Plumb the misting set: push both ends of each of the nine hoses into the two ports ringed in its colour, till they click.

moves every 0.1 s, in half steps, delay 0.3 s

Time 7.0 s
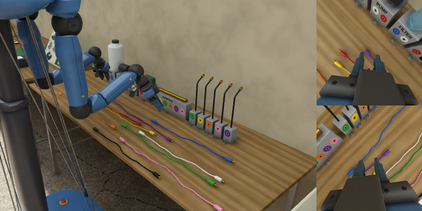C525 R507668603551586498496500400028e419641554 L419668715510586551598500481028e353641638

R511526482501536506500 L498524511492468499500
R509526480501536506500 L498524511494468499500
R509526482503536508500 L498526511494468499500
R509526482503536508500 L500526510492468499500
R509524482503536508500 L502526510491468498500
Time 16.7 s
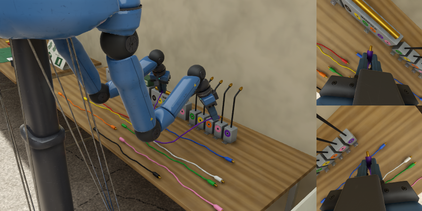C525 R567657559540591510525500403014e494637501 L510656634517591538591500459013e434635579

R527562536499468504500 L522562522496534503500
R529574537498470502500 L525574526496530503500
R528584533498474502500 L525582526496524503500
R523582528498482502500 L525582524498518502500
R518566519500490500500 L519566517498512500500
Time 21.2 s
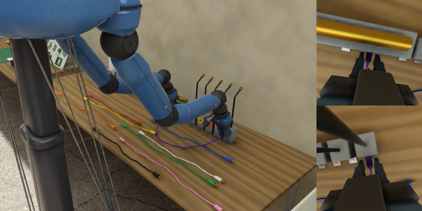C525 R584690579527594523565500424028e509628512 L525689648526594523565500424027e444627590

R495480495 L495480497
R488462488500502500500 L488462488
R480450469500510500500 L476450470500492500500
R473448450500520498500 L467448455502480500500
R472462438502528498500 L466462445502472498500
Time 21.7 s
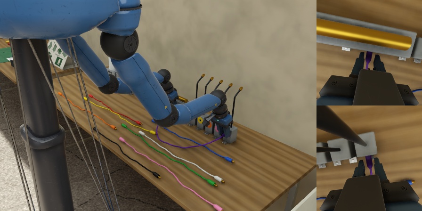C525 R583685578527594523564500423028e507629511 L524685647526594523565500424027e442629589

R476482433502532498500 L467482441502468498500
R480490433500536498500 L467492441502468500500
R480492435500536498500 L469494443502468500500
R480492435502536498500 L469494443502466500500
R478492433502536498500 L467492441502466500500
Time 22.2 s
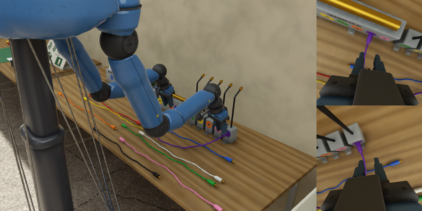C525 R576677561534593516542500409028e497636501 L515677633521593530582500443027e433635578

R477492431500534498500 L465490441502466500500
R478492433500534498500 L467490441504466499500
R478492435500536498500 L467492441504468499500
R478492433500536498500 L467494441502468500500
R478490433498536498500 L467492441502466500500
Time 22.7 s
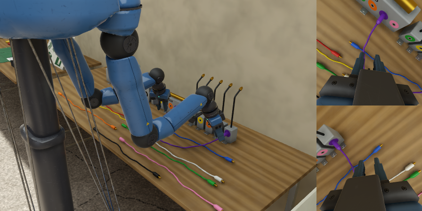C525 R571675545539592506513501401028e487640491 L506674618512592537595500469027e426638570

R478492433498534498500 L467492441502466500500
R478494437500534498500 L470494445502466500500
R481498440500534498500 L472498448500466500500
R487506450498534500500 L480504455498466500500
R494516458500532502500 L487510462498464500500
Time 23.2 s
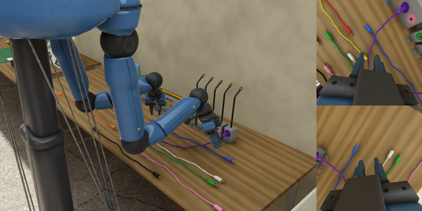C525 R564672526540591492479500402028e479641484 L498672601500591542600500500027e421640565

R502526469501530504500 L495516470498464498500
R506532477501530504500 L500522478495466495500
R509534482503530504500 L505524483495466493500
R509536484503528504500 L505524485495466493500
R507534484503526504500 L505524485495466495500
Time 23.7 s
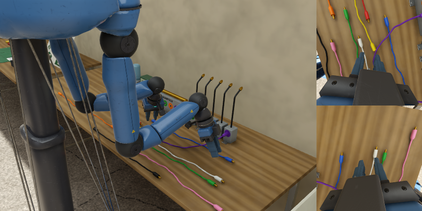C525 R563678514533592479447500415028e478641483 L494676590487592538593498536027e423639563

R508530486503524504500 L505524485495468495500
R506524491503518504500 L504518487495476497500
R503516493502512502500 L501510492496484499500
R501508496502506500500 L501504496498490498500
hold
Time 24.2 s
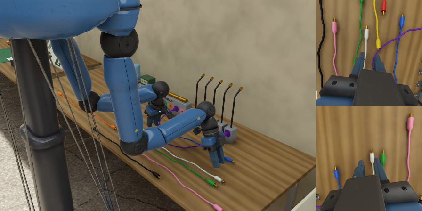C525 R565686510525594475430500429028e482641485 L495682586482594529579496561027e427638564

hold
hold
R498514500500502502500
R494530499
R493540497500502500500
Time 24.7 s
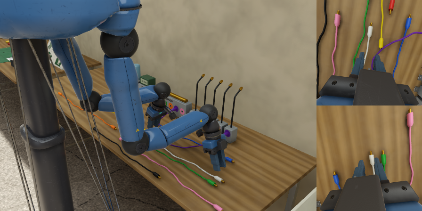C525 R565688509524594475427500432028e482641485 L495683585481594527575496566027e428638564

R493544497500502500500 L498500500
R495538497
R498528498
R498514500
hold
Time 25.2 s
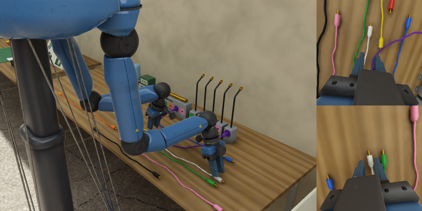C525 R564698509522594475426500433028e481641484 L495683586481594527575496566027e427638564

R500500500
R500500500500500500472
hold
hold
hold
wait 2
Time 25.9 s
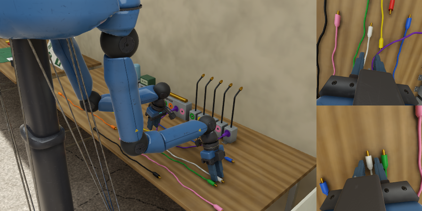C525 R564700509522594475426500433028e481641484 L495683586481594527575497566027e427638564

hold
hold
R502480498
R507462493 L500500500
R518454478 L500504500500500502500
R530454462 L500510498
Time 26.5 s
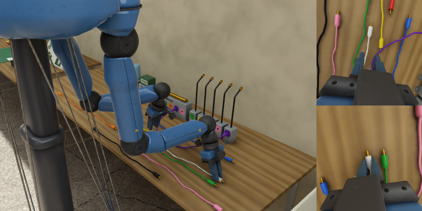C525 R564699509522594475426500433014e481641484 L495683586481594527575497566027e427638564

R543464447 L500516498498500502500
R550474440 L498518498499498504500
R543482447 L498516500
R534488461 L500512500498500502500
R517492481
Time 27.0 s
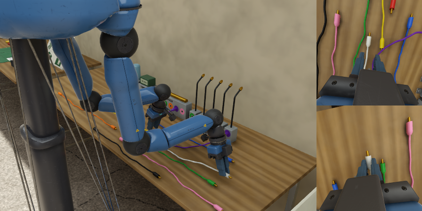C525 R573688497522594475426500433014e486641485 L495686585478594526575499566027e428638564

R503496493
R500498500
hold
hold
hold
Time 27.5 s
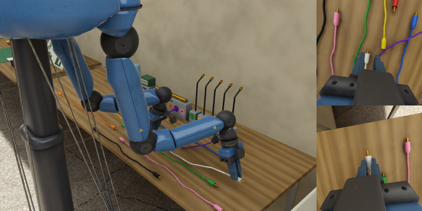C525 R578686492522594475426500433014e489640484 L495688585477594526575500566027e429638564

L503514493502498500500
L508530486502496500500
L509540484500496500500
L510544486
L504540491500498500500
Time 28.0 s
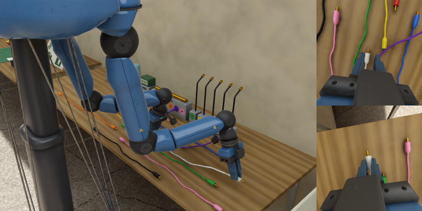C525 R578686492522594475426500433014e489640485 L496692583477594526574500568027e429638564

L502530498
L500514500
hold
hold
L500500500500500500472
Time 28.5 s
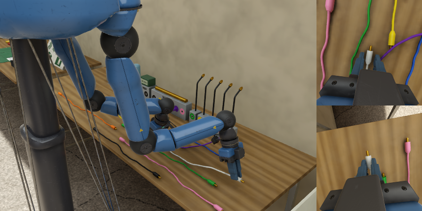C525 R578686492522594475426500433014e489640485 L497700582476594526573500569027e431637564

hold
hold
hold
hold
hold
hold
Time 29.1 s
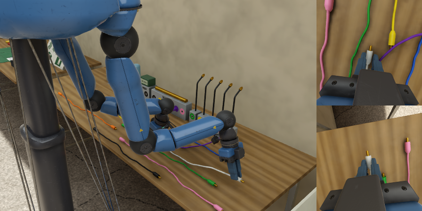C525 R578686492522594475426500433014e489640485 L497700582476594526573500569014e431637564

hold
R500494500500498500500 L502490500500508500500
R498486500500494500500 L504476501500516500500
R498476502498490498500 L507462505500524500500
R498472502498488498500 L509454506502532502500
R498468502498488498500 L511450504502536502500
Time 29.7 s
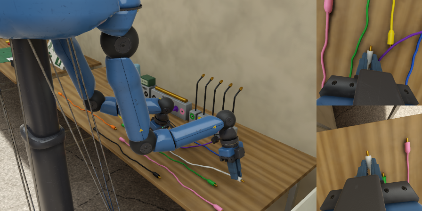C525 R578685492523594475427500431014e488640484 L498698582478594527577500564014e431637563

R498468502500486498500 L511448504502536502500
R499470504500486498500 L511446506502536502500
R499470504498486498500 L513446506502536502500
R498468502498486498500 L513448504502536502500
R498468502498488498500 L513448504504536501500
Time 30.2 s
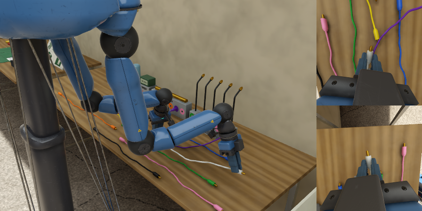C525 R578676493528593477437500422014e487640484 L501682584489593535595500532014e429638563

R500468502500488498500 L511448504502536502500
R501468504500488498500 L511450504502534502500
R498476502498490498500 L509460504502528500500
R500484502498492500500 L507472503502520500500
R500492500500496500500
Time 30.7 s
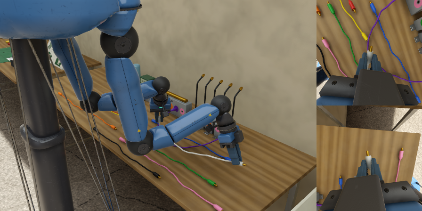C525 R577668494532592480446500416014e486640484 L504669585499592539600500502014e428638562

R500496500 L502496500
L500500500500500500500
L500500500
hold
hold
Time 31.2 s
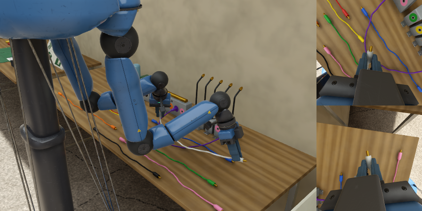C525 R577666494533592480449500414014e487640484 L505666585503592540600500493014e428638562

hold
B500503500
B500508500
B500515500
B500521500
B500528500
B500534500
B500539500
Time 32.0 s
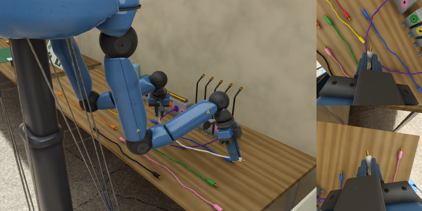C525 R575666497533592480449500414014e483640489 L503666588502592540600500493014e424638567

B500543500
B500548500
B500552500
B500555501
B500558501
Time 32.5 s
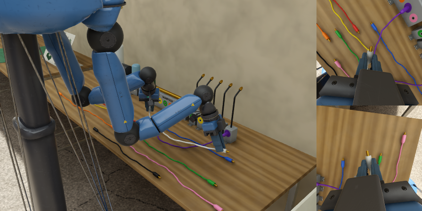C525 R559666516533592480449500414014e468640506 L487666607503592540600500493014e410638584

B500562500
B500564500
B500565500
B500565500
B500566500
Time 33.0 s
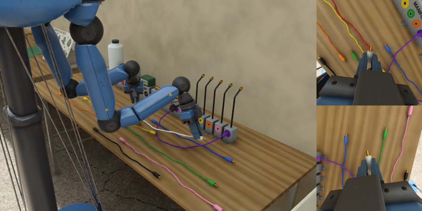C525 R540666538533592480449500414014e447640531 L468666629503592540600500493014e388638609

B500565501
B500564500
B501562500
B501560500
B500557501
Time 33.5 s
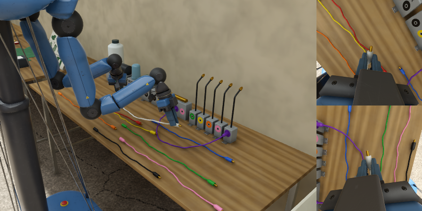C525 R517666567533592480450500414014e424640559 L444666657503592540600500493014e365638637

B500554500
B500550500
B500545500
B500540500
B500535500
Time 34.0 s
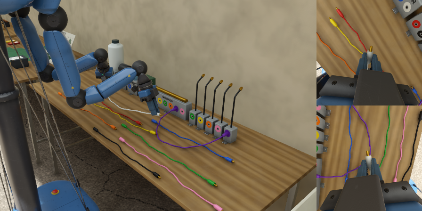C525 R494665594533592480450500414014e404640583 L421666684503592539600500493014e345638661

B500530500
B500524500
B500517500
B500511500
hold
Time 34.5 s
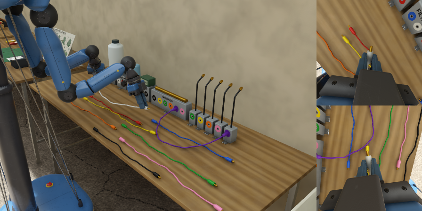C525 R483665607533592480450500414014e392640597 L410666698503592539600500493014e333638675

hold
hold
hold
hold
hold
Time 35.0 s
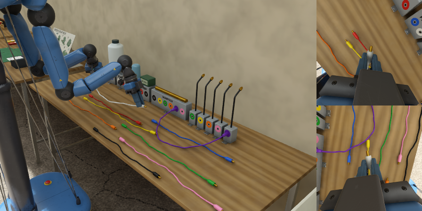C525 R481666609533592480450500414014e390640599 L408666700503592540600500493014e331638677

R490496522500494500500 L503496506500502500500
R482494544500488498500 L508494511502504500500
R472492570500480498500 L515490516502506500500
R464488592500474498500 L520488521502506500500
R460488603500472498500 L521488525502508500500
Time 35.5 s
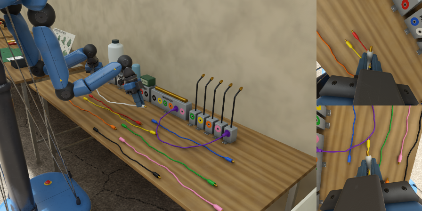C525 R479665613534592481452500412014e388641599 L408665701503592540600500492014e332638677

R460488605500472498500 L519488525502508500500
R460488603500472498500 L521486525502508500500
R458488603502472498500 L520486523502508500500
R458488605502472498500 L520486523502508498500
R460488605502472500500 L521488527502508498500
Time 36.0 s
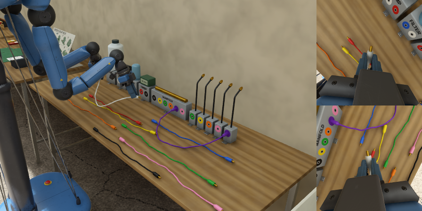C525 R468662641541591490478499403014e386641602 L414662708506591541599500485014e336637679

R463492606502470500500 L518492533500512500500
R467498610500466500500 L518496541498518500500
R473504611500464502500 L516504554494522501500
R479510608503464506500 L514512565490528502500
R488518602503464506500 L509518572488532502500
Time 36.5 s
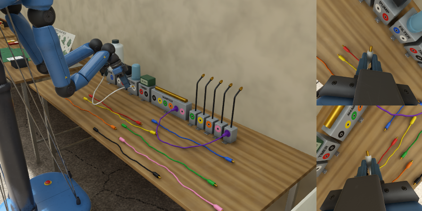C525 R458660668543590501503500400014e388639611 L419660715510591541597500475014e340635682

R493522595501464506500 L505522574486534503500
R495524592501464508500 L503524575487534504500
R496528590501466508500 L504528577487534506500
R498540588501466506500 L506542576487534506500
R499556586501468506500 L507556572489532506500
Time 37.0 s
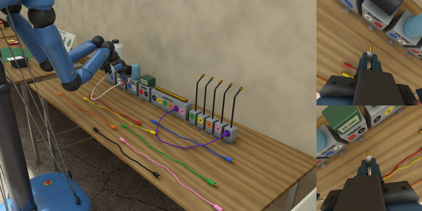C525 R453665698535592516539501408014e393635624 L422665736518595525584498446014e341633692

R501574575501474504500 L508572564491526506500
R505584560501478504500 L507582552493520505500
R507572537501486504500 L508572533497514505500
R509550519 L507550517
R507526505 L505524505
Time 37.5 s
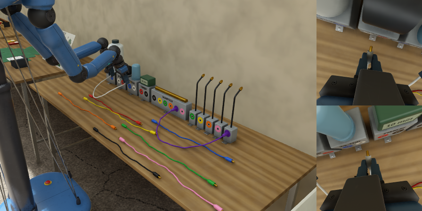C525 R452680719526594523561503421014e399628636 L424680754517598511568496427014e348627705

L500506498
R500498498
hold
L500500500
R502500502 L502500502
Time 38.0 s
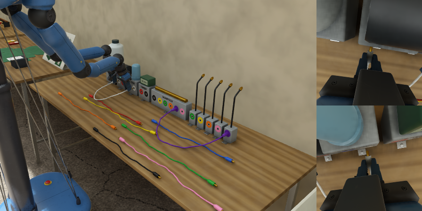C525 R454689723523594525564504424014e401626639 L425689757516598509565496424014e350625707

R509500506500498500500 L509500506
R516500511 L516500511500502500500
R519500515 L521500514
R519500517500500498500 L521500516
R524498522501500496500 L526496522501500496500
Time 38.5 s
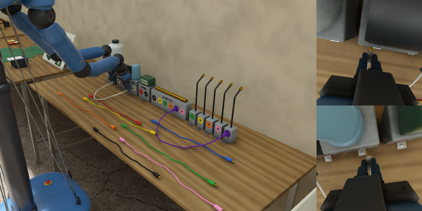C525 R455689724523594525565504424014e402625641 L426689758516598509565496424014e352623708

R534496530505500495500 L533496526503500495500
R537494534507500495500 L540496531507500493500
R544494539509500492500 L545494536
R544494539 L540494531506500491500
L540494531
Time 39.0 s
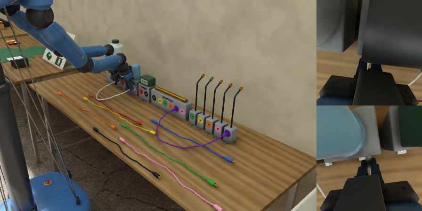C525 R458689726522595523565503424014e406619646 L429690761515598508564497423014e358616713

hold
hold
R527498524507500493500 L531496523506500491500
R517500515505500495500 L519498513505500493500
R505502507 L509498504503500495500
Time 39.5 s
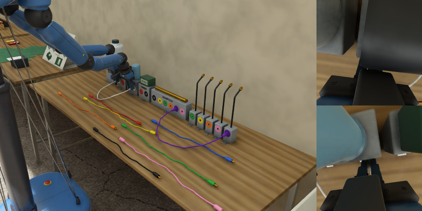C525 R459689727523595523565503424014e407618648 L430689761515599508564496424014e359615714

R498502500504500497500 L500500498
R498502498 L499500496
L502500498502500498500
hold
hold
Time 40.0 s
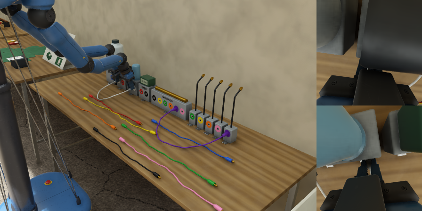C525 R459689727523594524565503424014e405622644 L430690761516598509565496424014e355620711

R498502498500500502514 L500500498500500500514
hold
hold
hold
R498500500 L500498498
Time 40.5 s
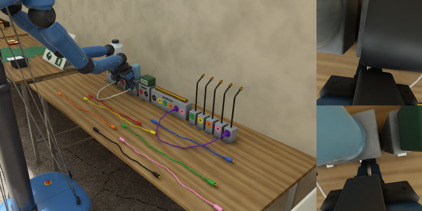C525 R459689727524594525565504424014e405622644 L430690761516598509565497424018e355620711

hold
hold
hold
R495478493 L495478497
R491456483500502498500 L489456494
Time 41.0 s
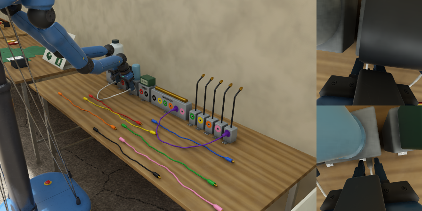C525 R458689726523594525565504424028e405622644 L429690760516598509565496424028e355620710

R490448457500510498500 L478446482502488498500
R494450432500522498500 L468446469504476497500
R501466418500530498500 L463464462506470497500
R510482413500534498500 L462482458507464495500
R514492410499536496500 L462492458508462497500
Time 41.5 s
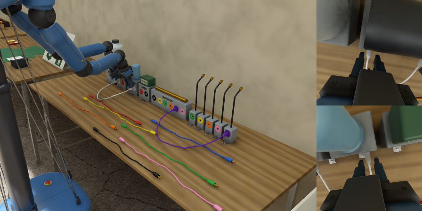C525 R456679718526594523558503419028e400628636 L425679757516598512571497430028e349626705

R514492410499534496500 L460494460508464499500
R512492410499534496500 L460494459508464497500
R510492411499536496500 L460492459508462497500
R510492411499536496500 L460492460508462499500
R510490411500534498500 L460492459506464501500
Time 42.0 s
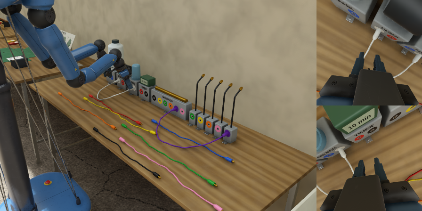C525 R460676693535593513530502404028e394636621 L414676745514596524591498458028e337635694

R510492411498534498500 L460492459506464501500
R510492411497534496500 L460492459508462501500
R510492413497534496500 L458492459508462501500
R510492411497536496500 L458492459509464502500
R510494413498536498500 L460496460507464503500
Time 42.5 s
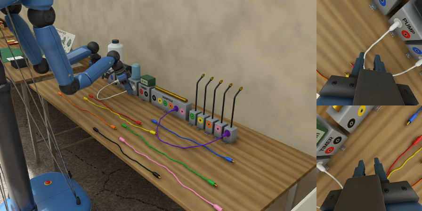C525 R462674671539592501500501400028e389639610 L404673735505594534599498489028e329638686

R511498417498534498500 L465500462504464501500
R515508424498534500500 L472508469502462502500
R520520433500536502500 L479520475500462502500
R526532442501538504500 L489532482498462500500
R529540450501538506500 L496540487494464499500
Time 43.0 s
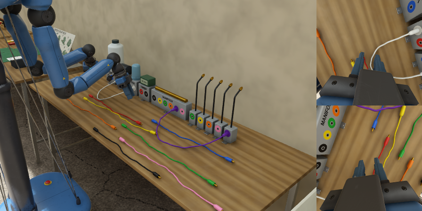C525 R466673645538591485464501407028e386641603 L393673723489592539596499528028e324640682

R531544456503536506500 L500546490493464497500
R529544460505534505500 L502546491493464495500
R523536467503528504500 L502536491495472497500
R514524479502520502500 L501524494498482498500
R506512489 L500512498498490498500
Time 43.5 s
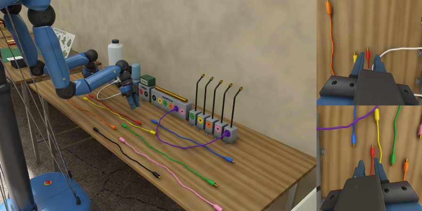C525 R473683632528593477436500423028e391640604 L391683720479593530582500557028e327639682

R502502498500502500500 L500502500
L500498500
hold
R500502500 L500502500
R498514500 L502514502
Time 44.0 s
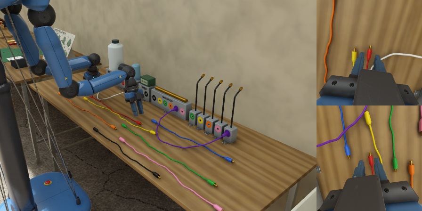C525 R476687628523594475427500432028e393639604 L392687719477594525574501567028e329639683

R494530501500502500500 L502530502502498498500
R494542501 L502542502
R496544501 L502546502
R498538500 L502538502
R498528500 L500526500
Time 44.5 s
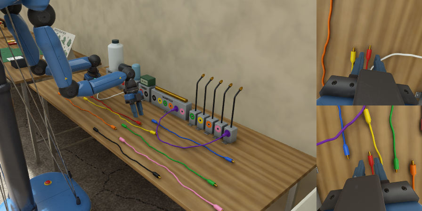C525 R476692629523594474426500432028e392640604 L392692719477594526574500567028e328639683

R498514500 L500514498
hold
R500500498
R500500500502500500472 L500498500500500500472
R500500500
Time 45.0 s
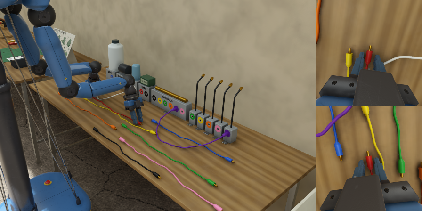C525 R475700629523594474426500432028e392640604 L392700719477594526574499567028e329638683

hold
L500500500
hold
hold
hold
